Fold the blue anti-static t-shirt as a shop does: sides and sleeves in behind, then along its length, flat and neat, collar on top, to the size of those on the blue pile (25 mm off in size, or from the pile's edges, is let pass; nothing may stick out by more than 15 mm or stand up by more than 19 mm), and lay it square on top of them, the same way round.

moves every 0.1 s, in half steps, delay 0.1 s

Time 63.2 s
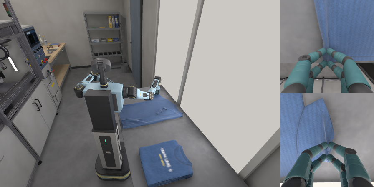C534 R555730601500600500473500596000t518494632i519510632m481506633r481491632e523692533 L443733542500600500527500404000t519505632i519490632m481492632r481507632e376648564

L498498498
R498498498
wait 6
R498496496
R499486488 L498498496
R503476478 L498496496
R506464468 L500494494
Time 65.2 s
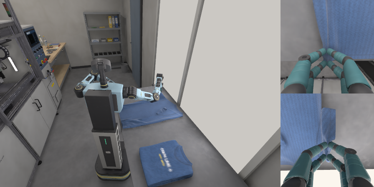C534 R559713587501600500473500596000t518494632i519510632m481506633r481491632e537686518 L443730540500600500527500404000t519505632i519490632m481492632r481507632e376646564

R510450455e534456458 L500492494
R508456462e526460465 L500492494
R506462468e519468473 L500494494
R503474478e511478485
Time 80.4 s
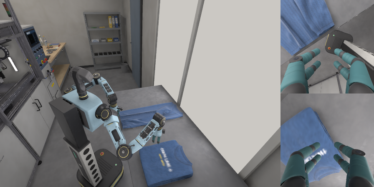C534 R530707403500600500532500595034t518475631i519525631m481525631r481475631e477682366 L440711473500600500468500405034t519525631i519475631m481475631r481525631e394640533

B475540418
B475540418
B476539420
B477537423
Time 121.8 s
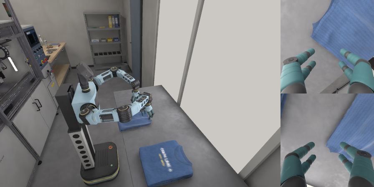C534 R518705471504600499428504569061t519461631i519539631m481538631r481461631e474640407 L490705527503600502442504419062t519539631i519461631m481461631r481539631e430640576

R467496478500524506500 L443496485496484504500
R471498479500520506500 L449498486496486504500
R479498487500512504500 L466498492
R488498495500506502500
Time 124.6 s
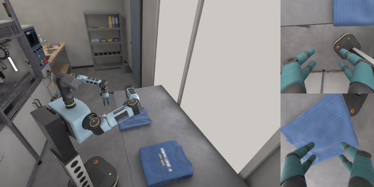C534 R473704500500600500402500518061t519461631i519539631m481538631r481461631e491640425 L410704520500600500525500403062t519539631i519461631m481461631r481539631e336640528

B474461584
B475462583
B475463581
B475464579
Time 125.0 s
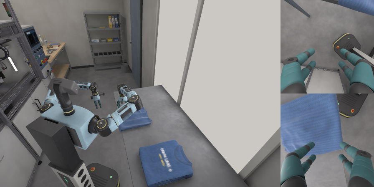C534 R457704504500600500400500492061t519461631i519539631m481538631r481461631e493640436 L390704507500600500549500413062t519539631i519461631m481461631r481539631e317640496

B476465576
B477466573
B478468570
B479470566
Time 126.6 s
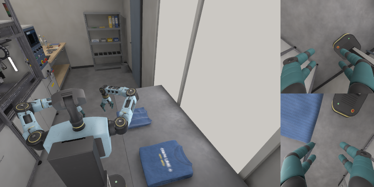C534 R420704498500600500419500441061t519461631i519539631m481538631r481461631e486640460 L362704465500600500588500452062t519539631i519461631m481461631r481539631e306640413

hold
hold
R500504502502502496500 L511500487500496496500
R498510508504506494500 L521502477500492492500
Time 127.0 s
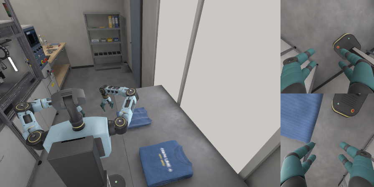C534 R420704498500600500419500441061t519461631i519539631m481538631r481461631e486640460 L362704465500600500588500452062t519539631i519461631m481461631r481539631e306640413

R497516512506508490500 L530506466501488488500
R497518514505508488500 L534508462501488486500
R497520514505510486500 L540510458501486484500
R497520514507512486500 L546510458499484484500
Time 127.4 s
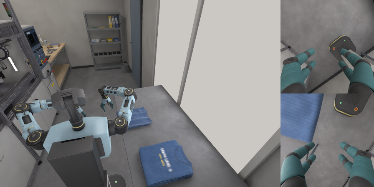C534 R420707500507600502417507445061t519461631i519539631m481538631r481461631e482640461 L367705460507600501590494458062t519539631i519461631m481461631r481539631e305640411

R497522516507512484500 L550512457499482482500
R499524518509512482500 L554512457499482480500
R499526518509514482500 L556516457501480478500
R499528514509514482500 L560518459501480478500
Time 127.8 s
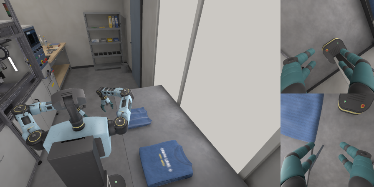C534 R419711504517598505414518451061t519461631i519539631m481538631r481461631e476641462 L376707453518598502593484468062t519539631i519461631m481461631r481539631e303642410

R501528512509514482500 L562520463501478476500
R502528510509514480500 L564520467501478476500e502512506
R504528506511512477500 L565522475501478476500
R502528502511510477500 L567524481501478476500
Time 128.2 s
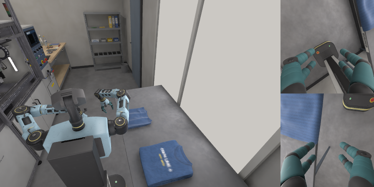C534 R420716506529595508413530460061t519461631i519539631m481538631r481461631e468644463 L387711447530595506594472480062t519539631i519461631m481461631r481539631e303645411

R504528500511508475500 L565526487499480474500
R504530500511506475500 L566526495499480472500
R506528500513506473500 L564528501499482470500
R506528500513504475500 L566530507499484470500
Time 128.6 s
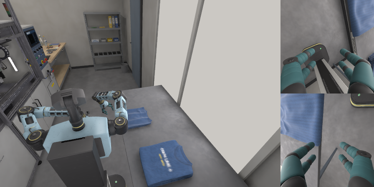C534 R421721507544589512417545467061t519461631i519539631m481538631r481461631e460647463 L399715446543590510590458492062t519539631i519461631m481461631r481539631e305649414

R506528500513504475500e445522491 L568532507499486470500
R506526500511504475500e447528489 L569534511499486470500
R506526498511504475500e445530487 L569534513497486470500
R506524498511504475500e451536486 L569536513497488470500
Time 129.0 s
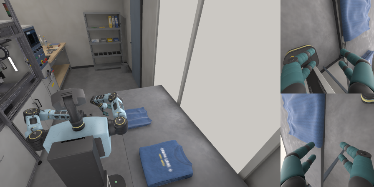C534 R422726507557580516424559472061t519461631i519539631m481538631r481461631e451651461 L411721447557581513582442501062t519539631i519461631m481461631r481539631e308657418

R506524498511504477500 L569536515499488472500
R506522498511504477500 L569536515499488474500
R506522498509504480500 L567536517499488476500e537556514
R506520498509504482500 L563534517499490476500
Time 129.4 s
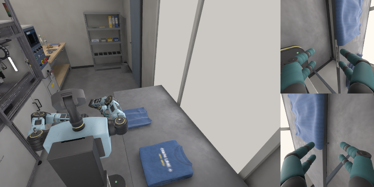C534 R423730508568570519433571479061t519461631i519539631m481538631r481461631e443657459 L423727450568571516571430508062t519539631i519461631m481461631r481539631e314667421

R508518498509504482500 L559534515499490478500
R506518498507502484500e473552477 L555532515499490480500
R506516498507502484500e475554475 L549528516499490482500
R506514496505502488500 L543524514499492484500
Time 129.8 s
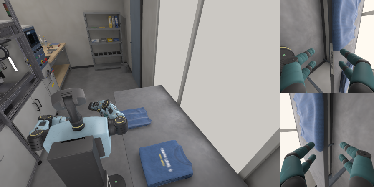C534 R424734508576562520441579483061t519461631i519539631m481538631r481461631e437665455 L434732453576562519561422513062t519539631i519461631m481461631r481539631e320677422

L528518509
R502502496502500496500
R502498496502500498500
hold
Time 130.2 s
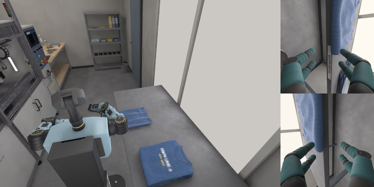C534 R424735508579558520444582485061t519461631i519539631m481538631r481461631e435670453 L438735455579558520556418515062t519539631i519461631m481461631r481539631e324683422

R502498498
hold
hold
R508500500 L508500502
R516500501 L514502507
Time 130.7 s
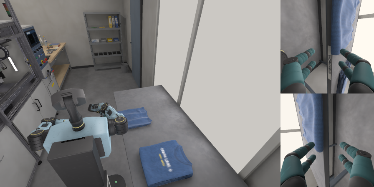C534 R424735508579557521444582486061t519461631i519539631m481538631r481461631e434670452 L438735455579558521556418515062t519539631i519461631m481461631r481539631e324683422

R522502503 L521502511
R528502505e527502515 L523504513
R530502507 L527504513
R532502506 L529502513
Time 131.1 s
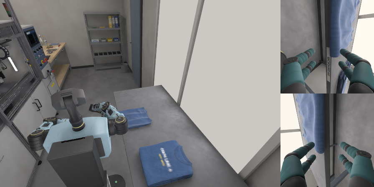C534 R427736509579557521444582486061t519461631i519539631m481538631r481461631e437669454 L441736457579558521556418514062t519539631i519461631m481461631r481539631e328683423

R534502508 L533502512
R534502506 L533502512
R534502506 L533502510
R534500506 L532502508
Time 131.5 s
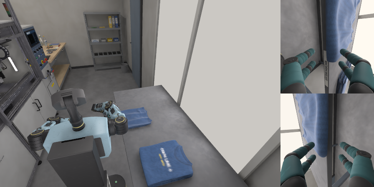C534 R433737510579557521444582486061t519461631i519539631m481538631r481461631e443669457 L446736459579558520556418515062t519539631i519461631m481461631r481539631e333684425

R532500506 L532502506
R530500505 L530500507e530498509
R526500503 L526500505e528498509
R522500503 L522500503e522498507
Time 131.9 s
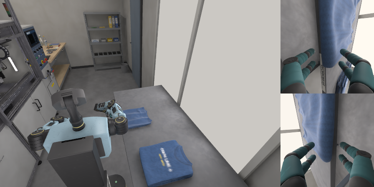C534 R439737512579557521444582486061t519461631i519539631m481538631r481461631e448667459 L452737461579558520556418515062t519539631i519461631m481461631r481539631e339684427

R514498501 Le514500503
L506498498
hold
hold
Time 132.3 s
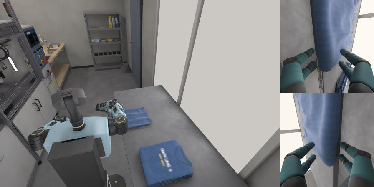C534 R441737513579557521444582486061t519461631i519539631m481538631r481461631e450667460 L455737462579558521556418515062t519539631i519461631m481461631r481539631e342684428

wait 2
Rt500505500i500495500m500495500r500505500 Lt500495500i500505500m500505500r500495500
L498500498
R498500496t500505500i500495500m500495500r500505500 Lt500495500i500505500m500505500r500495500
R496500496t500505500i500495500m500495500r500505500 L496500496t500495500i500505500m500505500r500495500
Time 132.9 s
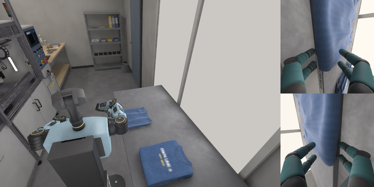C534 R441737512579557521444582486055t519465631i519536631m481536631r481464631e450667460 L455737462579558521556418514055t519536631i519464631m481464631r481536631e342684428

Rt500505500i500495500m500495500r500505500 Lt500495500i500505500m500505500r500495500
Rt500505500i500495500m500495500r500505500 Lt500495500i500505500m500505500r500495500
R498498496t500505500i500495500m500495500r500505500 L498500496t500495500i500505500m500505500r500495500
Rt500505500i500495500m500495500r500505500 Lt500495500i500505500m500505500r500495500
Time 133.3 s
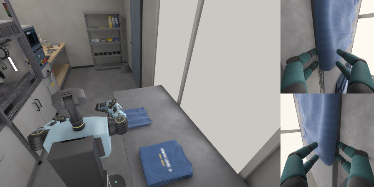C534 R441737512579557521444582486044t519470631i519531631m481530631r481469631e450667460 L455737462579558521556418514044t519530631i519469631m481469631r481531631e341684427

R496500496t500505500i500495500m500495500r500505500 L498500496t500495500i500505500m500505500r500495500
Rt500505500i500495500m500495500r500505500 Lt500495500i500505500m500505500r500495500
Rt500505500i500495500m500495500r500505500 L496500498t500496500i500505500m500505500r500495500
R498498496t500505500i500495500m500495500r500505500 Lt500496500i500505500m500505500r500495500
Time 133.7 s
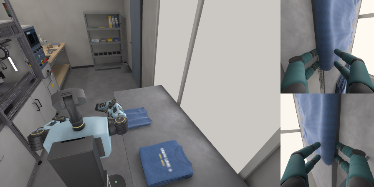C534 R440737512579557521444582486032t519477631i519525631m481525631r481475631e449667460 L454737462579558521556418514033t519524631i519475631m481475631r481525631e341684427

R498498496t500505500i500495500m500496500r500505500 Lt500496500i500505500m500505500r500495500
Rt500505500i500495500m500495500r500505500 L498500496t500496500i500505500m500505500r500495500
R498500496t500505500i500495500m500496500r500505500 Lt500496500i500505500m500505500r500495500
Rt500505500i500495500m500496500r500505500 L498500496t500496500i500505500m500505500r500495500
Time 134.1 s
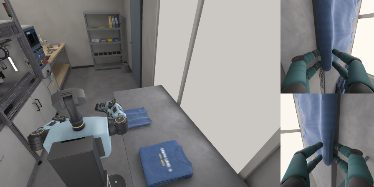C534 R440737512579557521444582486020t519483631i519519631m481519631r481480631e449667460 L454738462579558521556418514022t519519631i519481631m481480631r481520631e341684427

R496500496t500505500i500495500m500495500r500505500 L498498496t500495500i500505500m500505500r500494500
Rt500505500i500495500r500505500 Lt500495500i500505500m500505500r500494500
Rt500506500i500495500m500495500r500505500 L498500496t500495500i500505500m500505500r500494500
Rt500506500i500494500m500495500r500506500 Lt500495500i500505500m500506500r500494500
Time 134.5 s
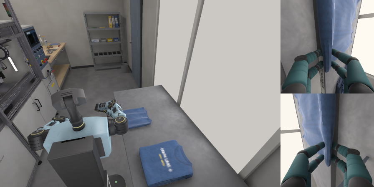C534 R439738512579557521444582486010t519488631i519514631m481515631r481485631e448668459 L453738461579558521556418514012t519514631i519486631m481485631r481515632e340684427

Rt500507499i500494499m500495500r500506499 Lt500495500i500506500m500506500r500493499
Rt500503499i500493499m500494500r500507499 Lt500494500i500507500m500507500r500492499
Ri500497499m500493499r500508499 Lt500493499i500508499m500508499r500491498
Rm500492499r500503499 Lt500498499i500507499m500509499r500496499
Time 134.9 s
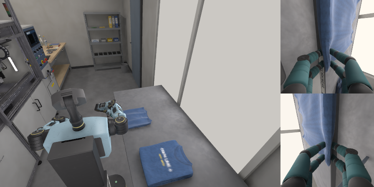C534 R439738512579557521444582486007t519490633i519513633m481512633r481488633e448668459 L453738461579558521556418514006t519510633i519488633m481489633r481512633e340685427

Rt500505498i500495498m500495498r500505498 Lt500490496i500514494m500513494r500486494
Rt500515493i500479490m500479490r500521489 Lt500479489i500530483m500529483r500469483
Rt500525485i500465478m500466477r500536477 Lt500470482i500541470m500540469r500457469
Rt500529481i500460471m500461470r500541470 L500500498t500468479i500542466m500541466r500455465
Rt500526485i500465477m500466477r500536476 L500500498500500500500m500541466
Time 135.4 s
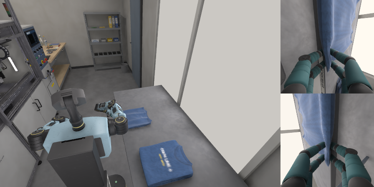C534 R439737512579557521444582486004t519491632i519511631m481509631r481489632e448668459 L453737461579558521556418514002t519510632i519491632m481492632r481512633e340685427

Rt500524487i500467480m500469480r500534479 Lt500469480
Rt500525486i500467479m500468479r500535478
Rt500526485i500466477m500467477r500536476
Ri500465476m500466476r500537475
Rt500527483i500464475m500465475r500538474
R500500498i500463474m500464474r500538473
R500494498t500528482i500462473m500463473r500539472 L498496498
R500486498t500529482i500461472m500463472r500540471e496486498 L498486498e500482502
R500474498t500530481i500461471m500462471r500541470e496474498 L500474498e502470502
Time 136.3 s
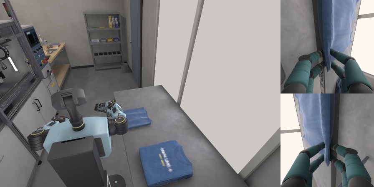C534 R439737512579557521445582486003t519491632i519510631m481509631r481489632e448668459 L453737461579557521555418514002t519510632i519491632m481492632r481512633e340685427

R500462498i500460470m500461470r500541469e496464498 L500462498e502456502
R500450496t500530480i500459469m500461469r500542468e498456500 L500452496e502452502
R500440496e502448500 L500442496e498446502
R500438496e502446502 L500440496e498444502
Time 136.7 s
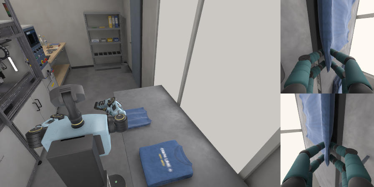C534 R439730512579558521444582485003t519491632i519510631m481509631r481489632e448661459 L453730461579558521556418514002t519510632i519491632m481492632r481511633e340678427

R502442498e500450500 L500444496e500446502
R502446498e496454498 L500448498e500448500
R500446498e496452498 L500446498e500446500
R500448498e496452498 L500448496e500446500
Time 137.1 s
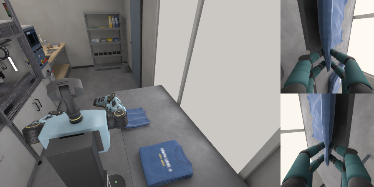C534 R439720512579558521444582485003t519491632i519510631m481509631r481489632e449652460 L453720462579558521556418515002t519510632i519491632m481492632r481511633e340669427

R500448498e496452498 L500446496e500446502
R500450498e496454498 L500450496e500450502
R500454496e496458498 L500454498e500454500
R500454496e496460498 L500456496e502454500
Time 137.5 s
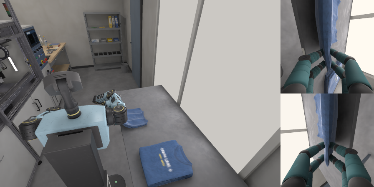C534 R439712512579558521444582486003t519491632i519510631m481509631r481489632e449643460 L453711461579558521556418514002t519510632i519491632m481492632r481511633e339660427

R500450496e498456498 L500452496e500450500
R502448498e498454498 L500450496e500448502
R502448498e498456498 L500450496e500450502
R500452498e496458498 L500452498e500450500
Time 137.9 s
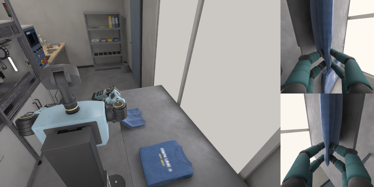C534 R439703512579558521444582486003t519491632i519510631m481509631r481489632e449635460 L453703461579558521556418514002t519510632i519491632m481492632r481511633e339652427

R500452496e496458498 L500452498e502450500
R500450496e496454498 L500450498e500448500
R500450496e496454498 L500450496e500448500
R500450496e496454498 L500450496e500448500
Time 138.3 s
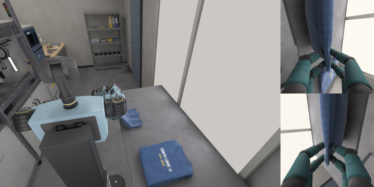C534 R439695512579558521444582485003t519491632i519510631m481509631r481489632e449626460 L453695462579558521556418515002t519510632i519491632m481492632r481511633e340644427

R500450496e496456498 L500450496e500448500
R500448498e496454498 L500448496e500448502
R502452498e496458498 L500452496e500450502
R500452498e496458498 L500454496e500452500
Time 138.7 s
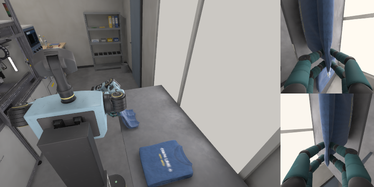C534 R439686512579558521444582485003t519491632i519510631m481509631r481489632e449618460 L453686461579558521556418514002t519510632i519491632m481492632r481511633e340635427

R500452496e496458498 L500454496e500452500
R500452496e496456498 L500454496e500452500
R500452496e496458498 L500454496e500450502
R500456496e494462496 L500458496e502452500
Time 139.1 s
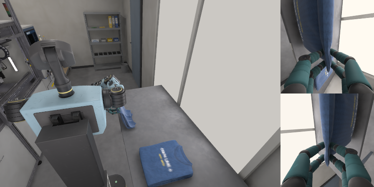C534 R439678512579558521444582485003t519491632i519510631m481509631r481489632e449610460 L453678461579558521556418514002t519510632i519491632m481492632r481511633e340627427

R500464496e492468494 L500464496e504456500
R502476496e492478494 L500476496e504468500
hold
hold
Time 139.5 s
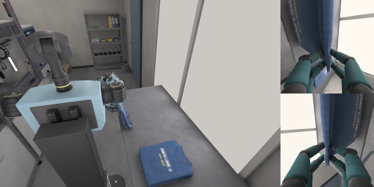C534 R439673512579558521444582486003t519491632i519510631m481509631r481489632e448603459 L453673461579558521556418514002t519510632i519491632m481492632r481511633e340620427

R500496498
hold
hold
hold
hold
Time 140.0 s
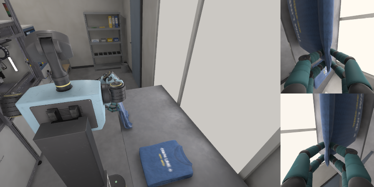C534 R439673512579558521444582485003t519491632i519510631m481509631r481489632e448603459 L453673461579558521556418514002t519510632i519491632m481492632r481511633e340620427

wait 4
R500484496500500502500 L498484496500500502500
R502470496500500504500 L496470494500500504500
R502460496498500506500 L494460494498500508500
R500456496498500508500 L494458494498500508500
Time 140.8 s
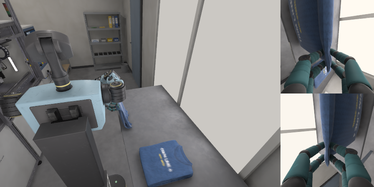C534 R439670512578559521443581485003t519491632i519510631m481509631r481489632e449601460 L453670461578559521557419515002t519510632i519491632m481492632r481511632e339619427

R498454496498502510500 L494456494496502510500
R496454494497504512500 L492454492497502512500
R496454494497504512500 L490454493497504512500
R496454494497504514500 L488454491497504514500
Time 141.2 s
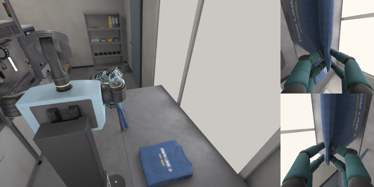C534 R439663512574564519438577485003t519491632i519510631m481509631r481489632e454594462 L451663461574564519562423516002t519509632i519491632m481492632r481511632e338613430

R494454494497504514500m500460469 L486454491497506514500e499448514
R494456494497506516500 L484456491497506516500
R492456492497506516500 L484460491497506518500
R492460492495506518500 L481462489495506520500
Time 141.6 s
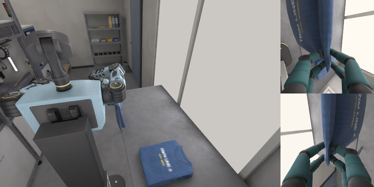C534 R437655511568571516431570485003t519491632i519510631m481509631r481490632e459589463 L449655460569571516569429515002t519509632i519491632m481492632r481511632e338604432

R492460490495508520500 L477462487495508522500
R491462488495510522500e520474501 L473462485495510522500
R489462487497514524500i500459469 L467462484495512524500
R487462485495516528500 L461462480495514528500
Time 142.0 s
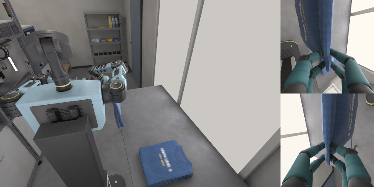C534 R436649510560580511422561486003t519491632i519511631m481510632r481490632e464584464 L444649458560579511578439514002t519509632i519491632m481492632r481511632e338597433

R487462483495518530500 L455462478497518530500
R487464481497520530500 L451466478498520532500
R487468481497522530500m500459468 L447468479498522532500r500457467
R485470481500522532500r500540469 L445470479498524534500
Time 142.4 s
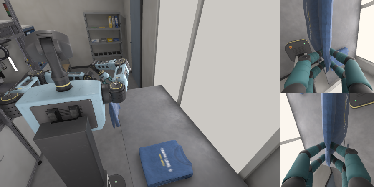C534 R433643507545589504411545494003t519492631i519511631m481510632r481491631e470580463 L436643455546589504589454506002t519509631i519491632m481491632r481510632e337589433

R485472481500524532500 L441472481500524534500
R485474479502524532500 L439476483502526532500
R485478481501526528500m500458467 L437480485501526530500
R483482483501526528500 L435482487503526528500
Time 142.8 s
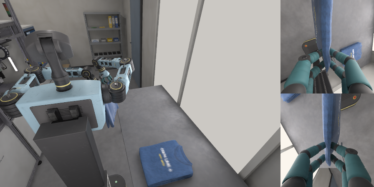C534 R430639504528596499404528508003t518492631i519511632m481511632r481491631e478579463 L426639452528596499596472492002t519509631i519491632m481491633r481510632e337583433

R481484487503528526500t500529481 L430484493503528528500
R477486489505530524500 L424488502505530526500
R478488493505534522500e518498495 L420490508505534526500
R476490495505534522500e516498495 L417490516507534524500
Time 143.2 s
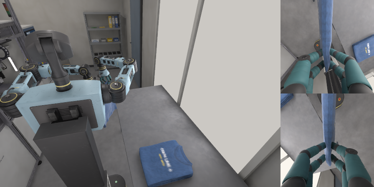C534 R426636502512599498404513525003t518492631i519511632m481511632r481492631e484579462 L413636451513599498596487476002t519508631i519490632m481490633r481509632e334579431

R476490497507536522500 L413490522507536522500
R474490499509536522500 L411492526509536522500
R476490501511538519500 L413492530509538520500
R476492501511538517500 L418492534511538519500
